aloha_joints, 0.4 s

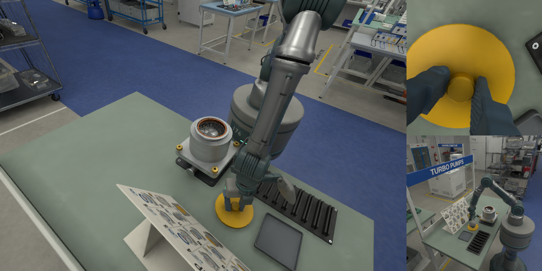R joints -27 44 116 13 23 -35, 438 229 24, -8 6 -100, -76 65 9, 31. Torso joints 241. Base. Camera 783 331 647, -53 -49 -69, -74 67 10
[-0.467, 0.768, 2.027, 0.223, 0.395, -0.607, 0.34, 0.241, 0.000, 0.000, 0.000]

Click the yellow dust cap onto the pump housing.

[-0.467, 0.726, 2.038, 0.208, 0.426, -0.590, 0.01, 0.241, 0.000, 0.000, 0.000]
